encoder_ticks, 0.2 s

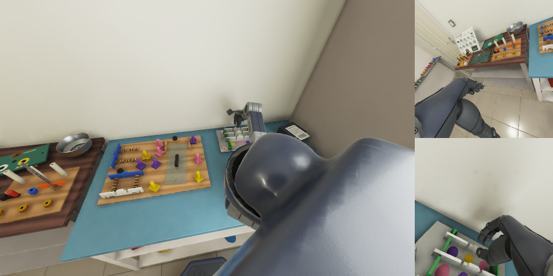R joints 80 50 -30 54 30 -57 -7, 384 -751 77, 9 -5 -100, 65 -76 9, 12, tips 14 34 125, 24 61 125, 6 61 125, -10 41 61, -22 41 55. L joints 93 76 -44 115 85 -101 13, 354 393 344, 0 0 -100, -100 0 0, 96, tips 15 12 123, 21 -106 124, 4 -106 125, -13 -107 122, -28 -104 102. Torso joints 548. Base. Head -52 44. Camera 83 -65 663, 44 -57 -70, -79 -62 0
2959,2613,1702,2659,2390,1405,1964,12,14,34,125,24,61,125,6,61,125,-10,41,61,-22,41,55,3105,2918,1545,3358,3019,895,2201,96,15,12,123,21,-106,124,4,-106,125,-13,-107,122,-28,-104,102,548,0,0,2048,1458,2549

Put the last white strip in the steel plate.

2952,2610,1696,2749,2356,1328,2017,12,14,33,125,24,62,126,6,60,125,-10,41,62,-22,39,57,3105,2918,1545,3358,3018,895,2201,96,15,12,123,21,-106,124,4,-106,125,-13,-107,122,-28,-104,102,548,0,0,2048,1458,2549
